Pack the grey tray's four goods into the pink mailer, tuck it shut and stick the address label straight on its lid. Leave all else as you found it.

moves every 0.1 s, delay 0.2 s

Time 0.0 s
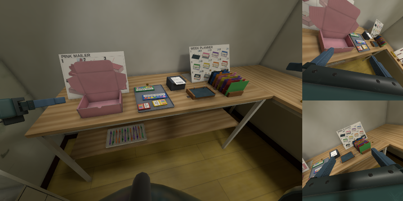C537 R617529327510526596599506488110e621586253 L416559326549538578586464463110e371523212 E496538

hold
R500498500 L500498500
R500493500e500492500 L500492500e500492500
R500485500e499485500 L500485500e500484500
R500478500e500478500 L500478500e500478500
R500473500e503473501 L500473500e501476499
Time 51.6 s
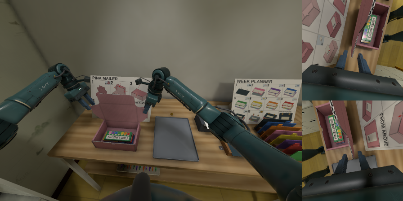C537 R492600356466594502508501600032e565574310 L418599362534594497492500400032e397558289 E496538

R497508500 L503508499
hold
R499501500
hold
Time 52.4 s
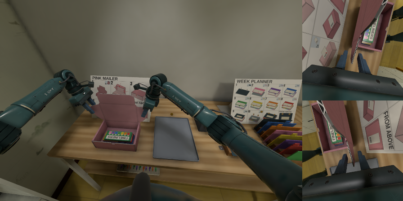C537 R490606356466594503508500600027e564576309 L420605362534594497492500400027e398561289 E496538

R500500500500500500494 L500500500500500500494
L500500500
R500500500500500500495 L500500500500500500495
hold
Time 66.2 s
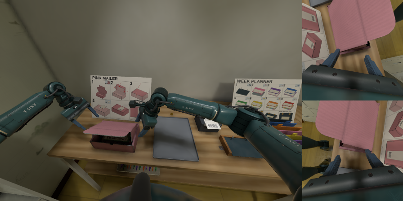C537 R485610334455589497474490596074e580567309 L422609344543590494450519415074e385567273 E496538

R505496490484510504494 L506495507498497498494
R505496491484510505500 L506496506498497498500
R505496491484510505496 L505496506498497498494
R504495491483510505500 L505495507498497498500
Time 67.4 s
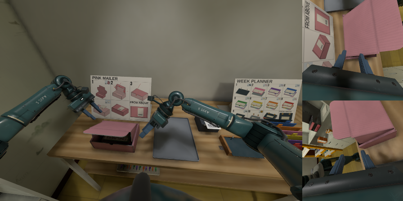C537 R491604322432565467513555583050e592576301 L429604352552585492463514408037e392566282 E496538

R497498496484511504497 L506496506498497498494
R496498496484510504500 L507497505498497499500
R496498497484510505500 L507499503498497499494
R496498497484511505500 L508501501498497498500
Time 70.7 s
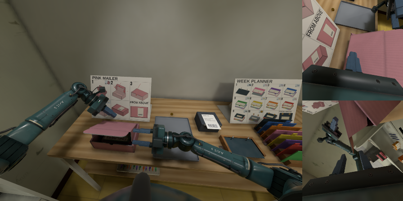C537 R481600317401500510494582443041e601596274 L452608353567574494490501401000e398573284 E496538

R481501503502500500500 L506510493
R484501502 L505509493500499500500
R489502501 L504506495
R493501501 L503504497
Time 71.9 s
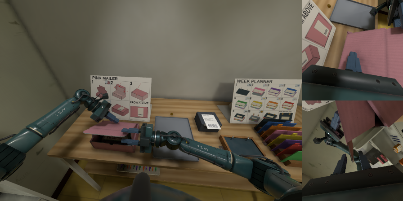C537 R469601318400501510495584445032e592597281 L455614349567574494491500400000e397577280 E496538

hold
hold
hold
R501501500501500500500
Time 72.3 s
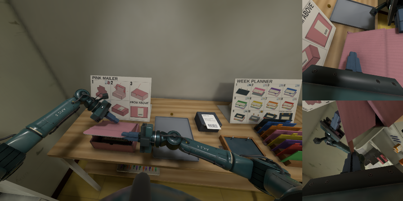C537 R469601318400501510495584445003e592597281 L455614349567574494491500400000e397577280 E496538

R501501500502500500500
R500501500504500499500
R500501501509500499500
R500501501513500498500
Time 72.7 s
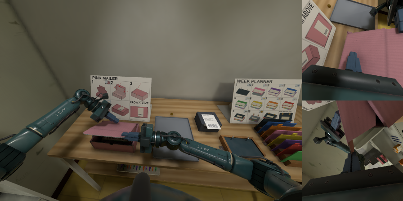C537 R470601318401500510495584446002e592598280 L455614349567574494491500400000e397577280 E496538

R500502500516500498500 L500499501
R500502501518500498500
R500503501520500498500 L501498501
R500502502520501498500 L501498501
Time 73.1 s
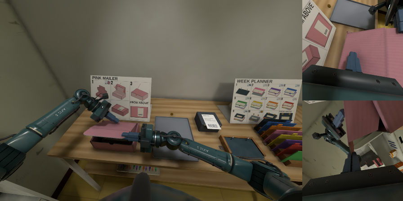C537 R469601318400500510496592460002e592599279 L455614349567574494491500400000e397577280 E496538

R500502502521501498500 L500499501
R500502503521501498500 L500499501
R500502504521501498500
R501502504520501498500 L500499501
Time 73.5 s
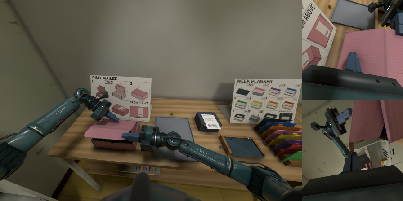C537 R470603318400500509499599486002e590602277 L455613350567574494491500400000e398576281 E496538

R501503504520501498500
R501504504520501498500
R501504504520501498500 L500500500
R501504505520501498500 L500499500
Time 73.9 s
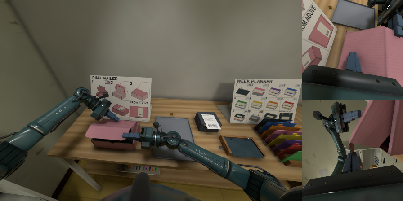C538 R470604320400500509502599514002e588604274 L455613350567574494491500400000e398576281 E496538

R500505504520501498500
R500505505520501498500
R500505504520501498500
R501505504520501498500
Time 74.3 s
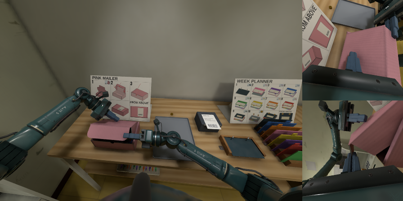C538 R470606321400500509504591541002e585607272 L455613350567574494491500400000e398576282 E496538

R501506504520501498500
R501505505520501498500
R500505506520501498500
R500504506519501498500
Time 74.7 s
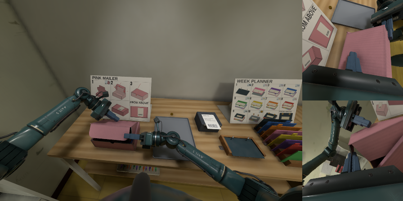C537 R470608323400500509506576564002e583609270 L455612350567574494491500400000e398576282 E496538

R500503505517500498500 L500500500
R501503504515500498500
R501502503511500499500
R500501502508501499511
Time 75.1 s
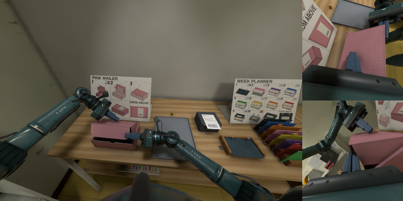C537 R470610325400500510508557582002e580610268 L455613350567574494491500400000e398576282 E496538

R500500501
hold
hold
R500501500500500500505
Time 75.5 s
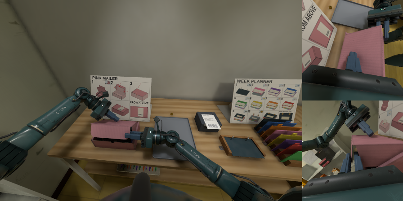C537 R470610326401500510509547588014e579611268 L455613351567574494491500400000e398576282 E496538

R499500500498500500500
R499498499496500500506
R499495497492500501500 L500499501
R500493496489500501505 L500498502
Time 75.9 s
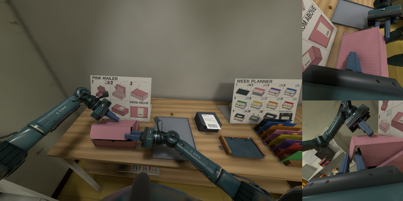C537 R470611326401500510509548588019e579611268 L455613350567574494491500400000e398576282 E496538

R500492495486500501500 L500498502
R499490494484500502506 L500498502
R499489494484500502500 L500498502
R499489494484500502500 L500498502
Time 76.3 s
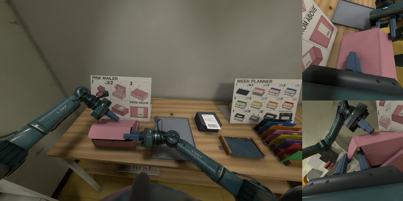C537 R470608324401501510508560580030e581609269 L455612351567574493491500400000e398576282 E496538

R500491495485500502500 L500498502
R499492495487500502500e504497502 L500498502
R500494496491500501500e503498501
R500496497494500500500 L501499501500500500540
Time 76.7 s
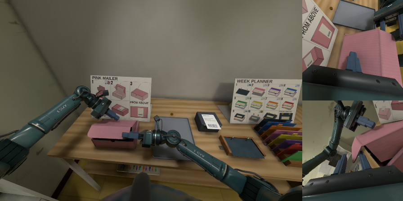C538 R470604322401500510507577564036e585607271 L455611352567574494491500400000e399575283 E496538

R504498498 L501498501499500501500
R508499499500500500496 L500495502497501502540
R515501500 L500492504495501503540
R520502502501499499488 L500488507494501504540
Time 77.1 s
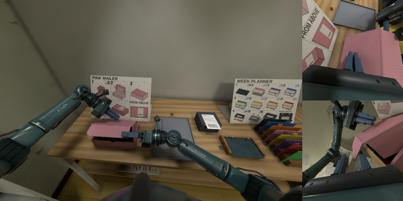C538 R470602321401501510506583556036e586606272 L455611352566574493491499400009e399575284 E496538

R523504510502499497500 L500486508492501506540
R522507519504498494490 L500484507491501506540
R518511533507498490500 L500484504491501506540
R514515544509498487493 L499486499492501506540
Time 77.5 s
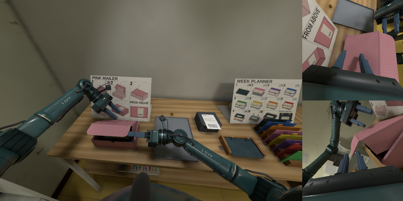C537 R478603322400502510507582557023e591605270 L455606355562577486489490401045e404570290 E496538

R510517550510497485500 L499489492494500505540
R509519553510497484495 L499492486496500504537
R508518553511497484500 L498494481496501503500
R505519551510497485500 L498494479496501502500
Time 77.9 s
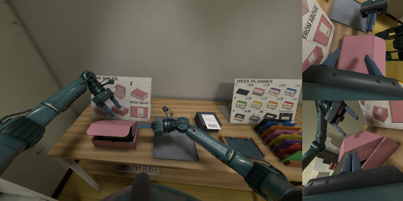C538 R484609339402518507518572567005e590599281 L455600354556580476490478403081e408564294 E496538

R497520544509497486500 L499494479496501502500
R487521534508498488500 L498494479496500502500
R475521522507499490500 L499494479497500502500
R467522513506499492500 L498494479497500502500e486497491
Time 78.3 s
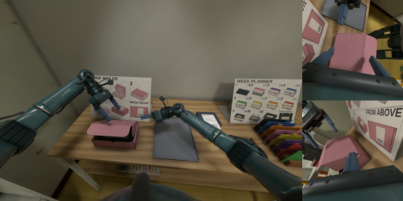C538 R485617359407537506528557577000e580592295 L454598346552580472490473404109e403565291 E496538

R465521507504499493500 L499495481497501502500e488495493
R468518504503500495500 L499495484497501502500
R477513503503500496500 L500497488
R485509501 L500498492498500500500
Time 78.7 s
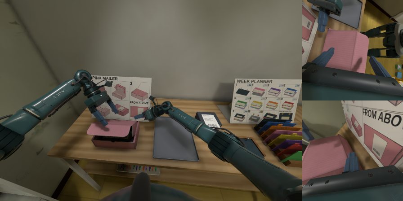C537 R473626366412547507532547583000e564588301 L454595338549581468491468406109e398564287 E496538

R493504501 L499499496
hold
hold
hold
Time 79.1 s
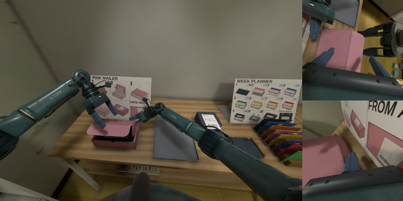C537 R466629367414550508533543584000e557587302 L454594334549580466491466406109e396564286 E496538

L501503501501500500500
R500499499 L501506501502500500500
R499499497500499500500 L501511502504499500500
R499499495500498500500 L500515503506498500500
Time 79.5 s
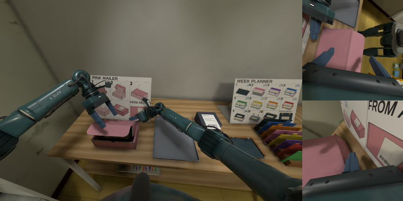C537 R466629367414550509533543584000e557587302 L454595334549581466491466406109e396564286 E496538

R499499495500498500500 L501519504509498499500
R499499496500498500500 L500521506512498499491
R499499497 L501520506514499499500
L501518506514499499482
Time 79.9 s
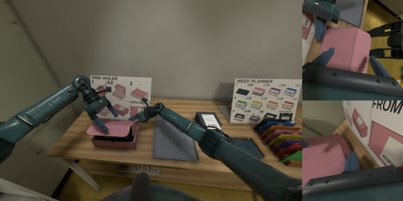C537 R466629365414550507532543585000e557587302 L454601336550583476493476403109e394567283 E496538

L500514506512499499500
L500511505510499500488
L500508504507500500500
L501506504505500499487
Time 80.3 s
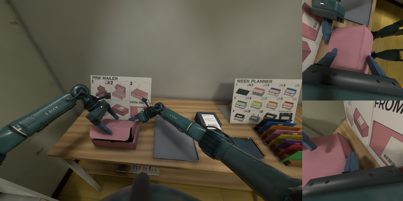C537 R466629365414550506531543585000e557587302 L454608338551586492494494400087e390570278 E496538

L500504503504500499500
L501503502504500500487
L501503501503500500500
L501503501503499500493
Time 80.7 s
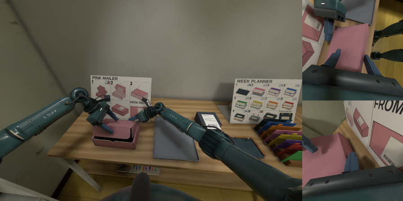C537 R466628365414550506531543585000e557587302 L454610338551586497493500400067e389571276 E496538

L501503501503499499500
L501503501504500499500
L501503500504500499500
L501504500504499500500
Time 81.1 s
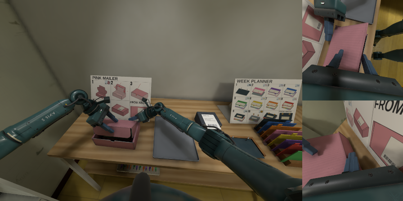C537 R466628365414550506531543585000e557587302 L454611338551586500494504400056e388572274 E496538

L501507499506499500500
L501510497509500499503
L500513495511500499500
L500514495512500499500
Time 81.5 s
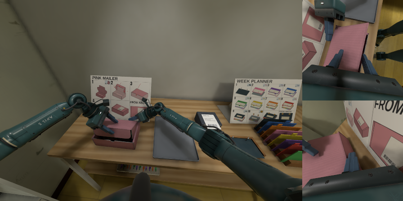C537 R466628365414550506531543585000e557587302 L454613338551586507494511401056e387572271 E496538

L500514495512500499500
L500512496510500499500
L500509497507499499500
L500506498504500500510
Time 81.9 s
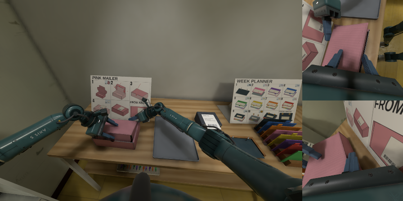C537 R466628365414550506531543585000e557587302 L454618335553583520493527404060e383574264 E496538

L501504498500500500500
L501502498498500500518
L500500497496500500500
L499500496494500500513
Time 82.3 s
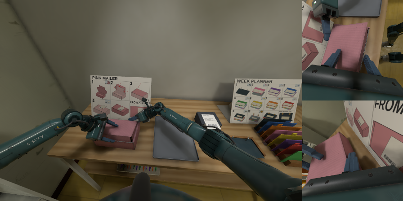C537 R466628364414550506531543585000e557587302 L454620334553582524494531405074e381575260 E496538

L499500494493500500500
L500500493492500501500
L500500493492500501500
L500500494493500500500
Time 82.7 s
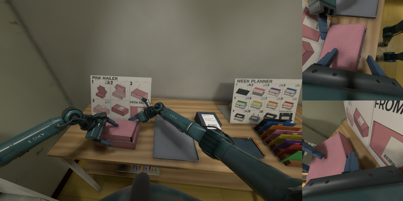C537 R466628364414550506531543585000e557587302 L454620332553583517494524403092e382574261 E496538

L499501495495500500500
L499502496496500501500
hold
hold
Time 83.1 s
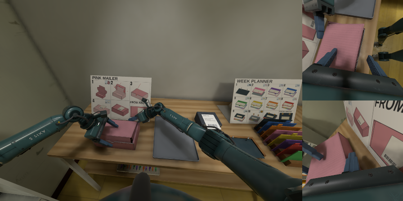C537 R466629364414550506531543585000e557587302 L454620330552584511494516401092e382574263 E496538

L500502499
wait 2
R500500501 L500504499
R500500502 L500506499
R500500503 L500510498
R500500504 L500512498
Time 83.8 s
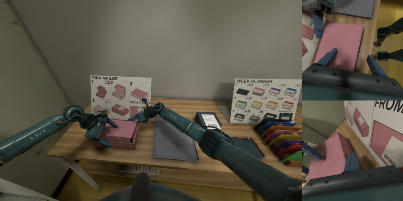C537 R466629364414550506531543585000e557587302 L454620330552585510494515401092e382574263 E496538

R500500505 L500514498
R500500505 L500513498
R501501503 L500511499
R501501502 L500508499
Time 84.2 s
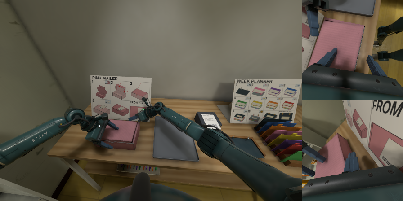C537 R465628366414550506531543585000e556586303 L454624329552585509494515401092e383575262 E496538

hold
hold
hold
R501497501 L500500499498500500500
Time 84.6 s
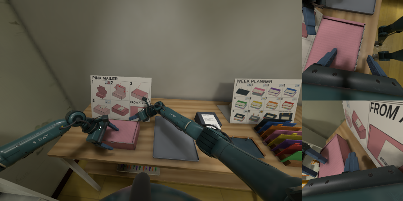C537 R466629367414550506531543585000e555586303 L454626330552585510494516401092e383576262 E496538

R503493501 L500493499
R506486501 L501483499
R509480501 L503474500499499498500
R511474502 L506471502498496496500
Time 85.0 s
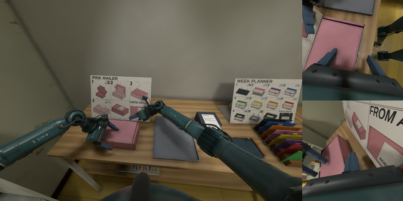C538 R467627367414550506531543585000e556586303 L454624329552585509494514401092e383576262 E496538

R514472502 L510474503496493493500
R516474499500500499500 L515480504495490490500
R520478496501500498500 L519486505495488488500
R525482493502501497500 L520490506494488488500
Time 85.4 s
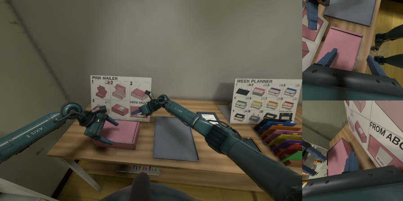C537 R472616368414550506531543585000e563583305 L457613330557581510502511401092e382573263 E496538

R530487489502502496500 L521491506494487487491
R533491486503502496500 L521492506494487487500
R535492484503502495500 L520491506494486486480
R535493484503502495500 L520490507494486486500
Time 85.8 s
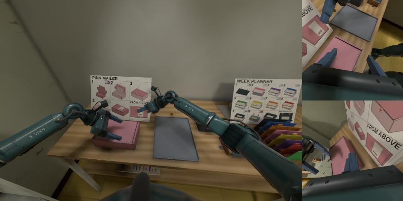C538 R483609365417554510535539585000e576581304 L465609332569571515521500402087e383576263 E496538

R534493484503502495500 L520491506494487487485
R535494484503502495500 L520491506494487487500
R536493484503503495500 L520491507495487486485
R536493484503503495500 L519491507495487486500
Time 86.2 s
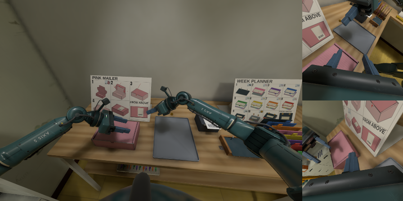C538 R497606358421560515541532586000e593579298 L474605335578559524538486409059e385579263 E496538

R535493484503502495500 L519491507494486487486
R536493484504502494500 L519490507494486487500
R535493484503502495500 L519491507494487487495
R536493485503502495500 L519491507494487486500
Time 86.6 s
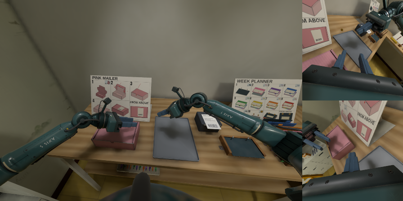C537 R512603352426564521546524585000e607574291 L482601338582545535551470419037e388584262 E496538

R535493485503502495500 L518491507494487486500
R535493484503502494500 L518491507494486487500
R535493484503503494500 L518491507494486487500
R536493484503503495500 L518491506494487487500
